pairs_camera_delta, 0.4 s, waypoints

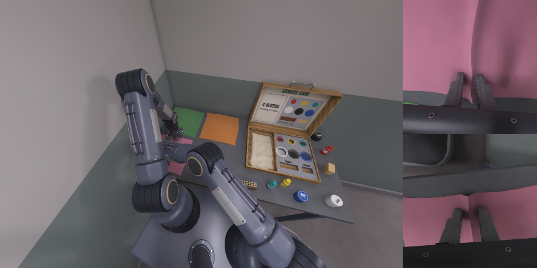R -220 185 803, 0 58 81, -97 -20 15, 23. L -171 38 908, 0 57 82, -97 -20 14, 18. Base. Head 26 54. Camera 775, 0 -58 -81

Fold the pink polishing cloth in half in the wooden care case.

R: position x=+0 y=+3 z=+3 rotation rx=+0.0 ry=-0.1 rz=+0.1 grip=-15 | L: position x=+0 y=+2 z=+2 rotation rx=-0.2 ry=-0.2 rz=+0.1 grip=-1 | base forward=+0 left=+0 turn_left=+0.0
